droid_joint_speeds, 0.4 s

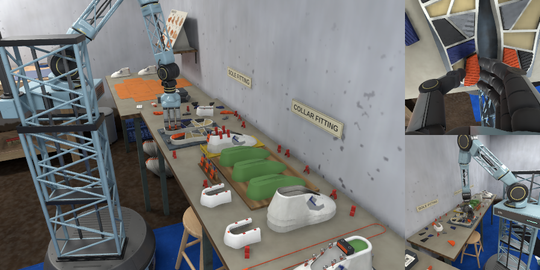R joints 61 40 -20 133 53 16 45, 150 -450 61, 0 0 -100, -99 -11 0, 30, tips 0 -27 176, 30 21 177, 0 26 178, -30 23 178. Torso joints 626. Base. Camera -1347 -595 717, 90 -1 -44, -2 -100 -3

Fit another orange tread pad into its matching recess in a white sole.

[0.05, 0.03, 0.06, -0.01, 0.04, -0.05, -0.04, 0.90, 0.000, -0.004, 0.002, 0.000, 0.000, 0.000, 0.000, 0.004, 0.002, 0.000, -0.002, -0.001, 0.000, 0.000, 0.000, 0.000]
